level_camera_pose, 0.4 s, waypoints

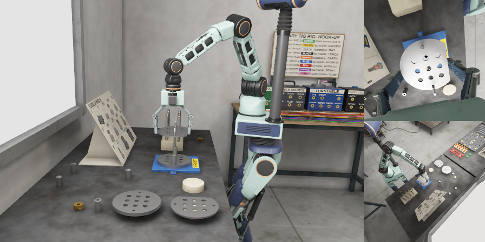R -27 361 1307, 2 100 -1, 100 -2 -1, 126. Base. Camera 1360, 1 23 97, 100 -4 0
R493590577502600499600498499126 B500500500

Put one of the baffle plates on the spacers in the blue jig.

R493597577501600497600499498116
